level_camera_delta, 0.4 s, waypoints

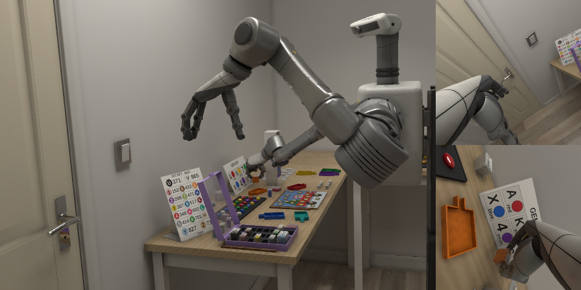R 155 552 2401, 7 82 57, -99 -3 16, 16, tips 15 28 134, 16 74 135, 7 47 70, -11 44 62. L -13 154 1128, 0 100 0, 93 0 -38, 104, tips 9 10 133, 25 -112 135, 7 -113 135, -11 -113 131. Base. Camera 609, -1 16 99, 100 6 0

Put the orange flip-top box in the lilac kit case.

R498497468502491501485t500510498i502489497m500501498r500502498 L500500500 B500500500
